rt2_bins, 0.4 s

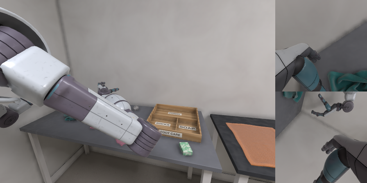R 731 -79 288, 99 -14 -2, 14 97 19, 119, tips 21 -14 152, 30 130 154, 6 130 154. L 754 364 170, 0 0 -100, -100 0 0, 119, tips 21 14 152, 30 -130 154, 6 -130 154. Base. Camera -190 -632 558, 91 30 -29, 30 -95 -4

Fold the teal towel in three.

0 126 122 94 219 214 98 0 128 128 128 128 128 128 128 128 128 128 128 128 128 128 128 0 128 128 128 128 128 128 128 128 128 128 128 128
